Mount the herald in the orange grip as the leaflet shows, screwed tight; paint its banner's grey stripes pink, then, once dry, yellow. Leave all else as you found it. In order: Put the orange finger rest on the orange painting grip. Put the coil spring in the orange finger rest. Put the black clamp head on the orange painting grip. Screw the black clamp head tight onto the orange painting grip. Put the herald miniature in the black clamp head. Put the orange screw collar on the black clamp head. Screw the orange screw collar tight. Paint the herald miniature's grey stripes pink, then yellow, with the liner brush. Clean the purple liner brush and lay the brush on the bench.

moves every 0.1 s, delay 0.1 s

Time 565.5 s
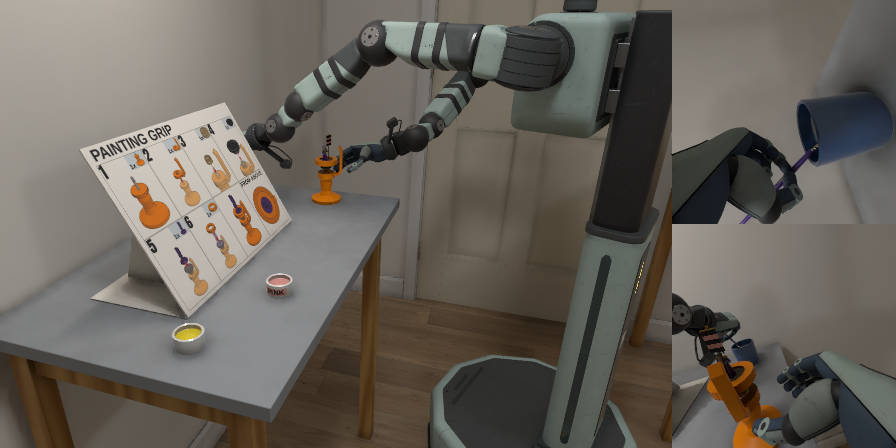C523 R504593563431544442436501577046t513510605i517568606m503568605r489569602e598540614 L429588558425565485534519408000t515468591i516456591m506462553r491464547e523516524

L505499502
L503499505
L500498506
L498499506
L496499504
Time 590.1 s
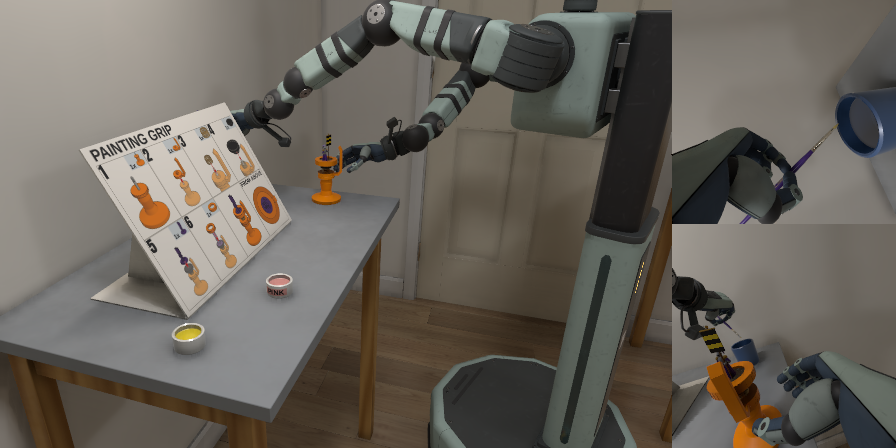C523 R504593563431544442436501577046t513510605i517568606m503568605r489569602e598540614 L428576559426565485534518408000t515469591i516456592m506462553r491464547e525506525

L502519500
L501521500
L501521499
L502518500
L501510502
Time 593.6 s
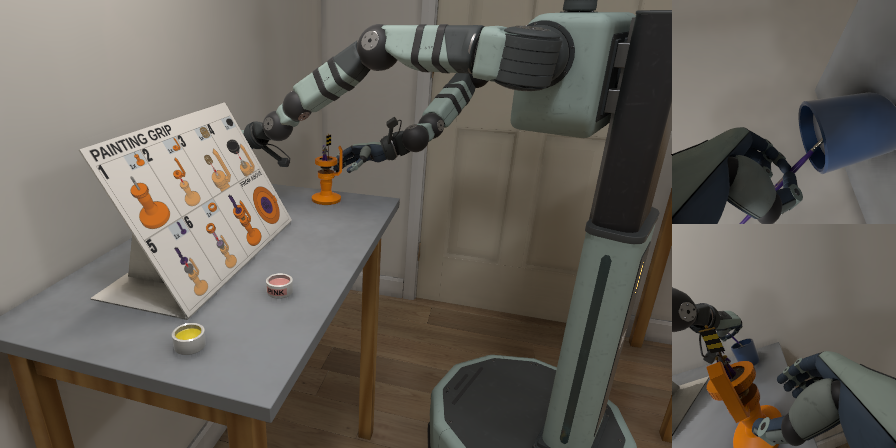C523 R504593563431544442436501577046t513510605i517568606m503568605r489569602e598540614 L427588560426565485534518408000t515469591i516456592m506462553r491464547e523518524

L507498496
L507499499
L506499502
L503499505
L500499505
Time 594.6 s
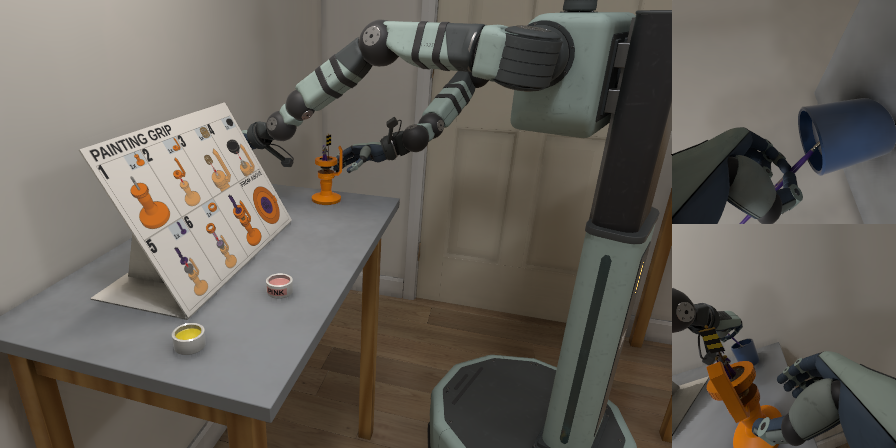C523 R504593563431544442436501577046t513510605i517568606m503568605r489569602e598540614 L429588560426565485534518408000t515469591i516456592m506462553r491464547e524516525

L496499501
L498499498
L500498495
L504499493
L506498494
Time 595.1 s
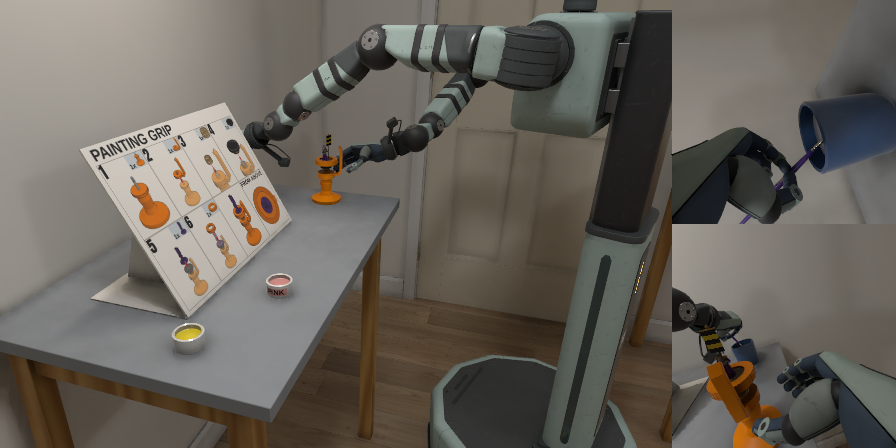C523 R504593563431544442436501577046t513510605i517568606m503568605r489569602e598540614 L427588560426565485534518408000t515469591i516456592m506462553r491464547e523518524

L508498496
L507499499
L505499502
L503499505
L500498506
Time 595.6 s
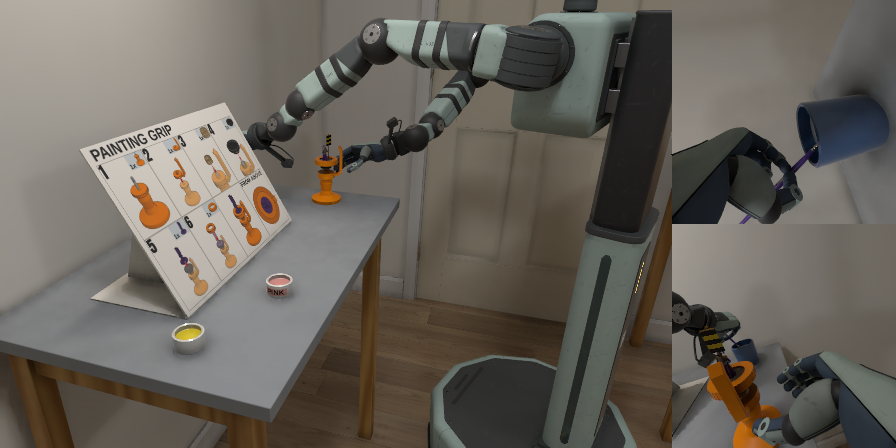C523 R504593563431544442436501577046t513510605i517568606m503568605r489569602e598540614 L429588558426565485534518408000t515469591i516456592m506462553r491464547e524515525

L497498505
L496498503
L497500500
L498499498
L500498495
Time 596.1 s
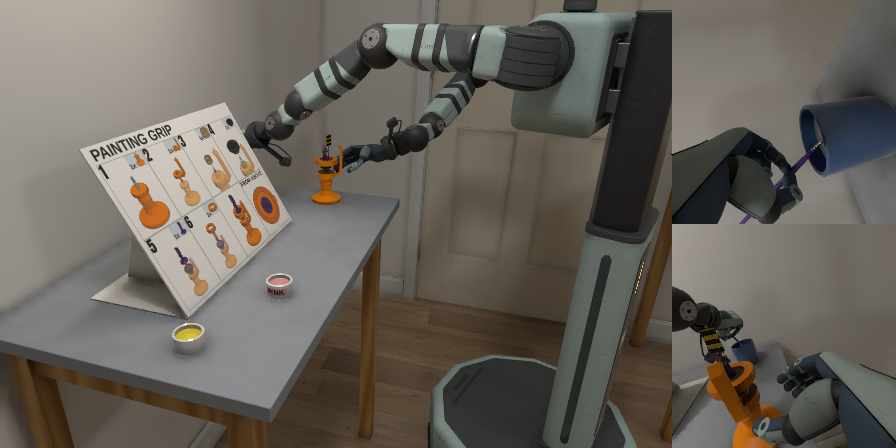C523 R504593563431544442436501577046t513510605i517568606m503568605r489569602e598540614 L427588560426565485534518408000t515469591i516456592m506462553r491464547e524518525

L503498494
L506498494
L508498496
L508499499
L506499502
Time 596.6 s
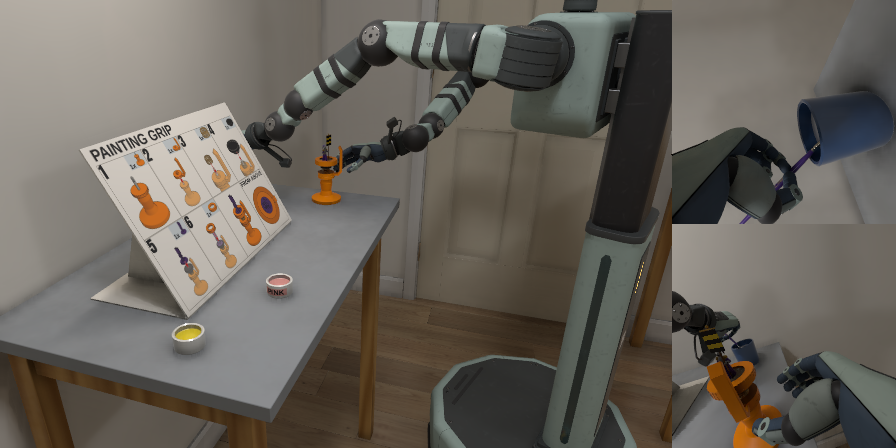C523 R504593563431544442436501577046t513510605i517568606m503568605r489569602e598540614 L428588558426565485534518408000t515469591i516456592m506462553r491464547e524516524

L502499504
L500499505
L497499505
L496498504
L496499500
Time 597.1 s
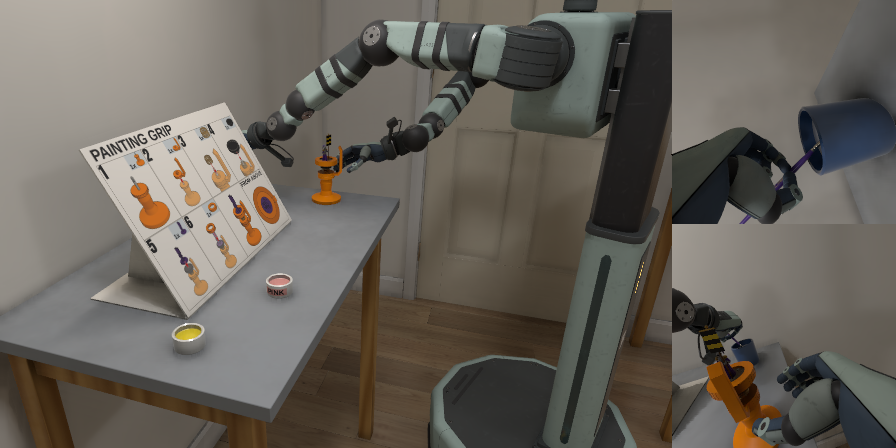C523 R504593563431544442436501577046t513510605i517568606m503568605r489569602e598540614 L429588560426565485534518408000t515469591i516456592m506462553r491464547e524516525

L498499498
L501499495
L504498494
L506498494
L507498496
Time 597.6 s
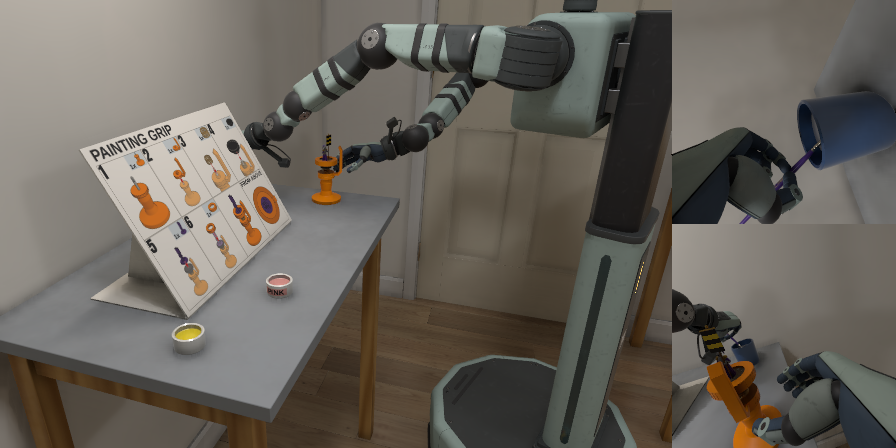C523 R504593563431544442436501577046t513510605i517568606m503568605r489569602e598540614 L427588559426565485534518408000t515469591i516456592m506462553r491464547e523517524

L507499499
L506499502
L503499505
L500497505
L499490503
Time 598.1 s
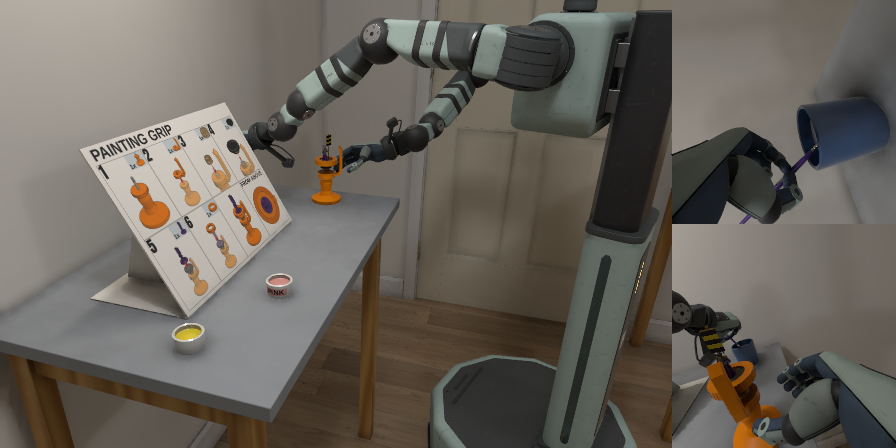C523 R504593563431544442436501577046t513510605i517568606m503568605r489569602e598540614 L429588559426565485534518408000t515469591i516456592m506462553r491464547e524515525

L500481501
L501475499
L501474499
L500476499
L500479499
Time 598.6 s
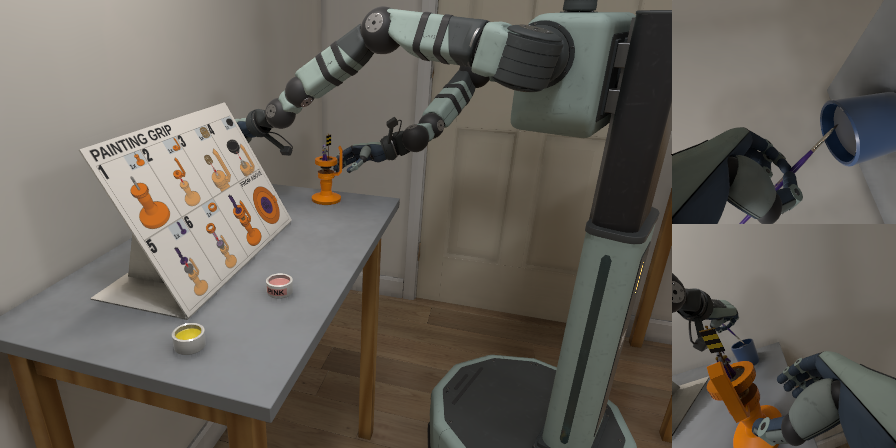C523 R504593563431544442436501577046t513510605i517568606m503568605r489569602e598540614 L429580559426565485534518408000t515469591i516456592m506462553r491464547e525509525

L501487499
hold
hold
hold
L504491499
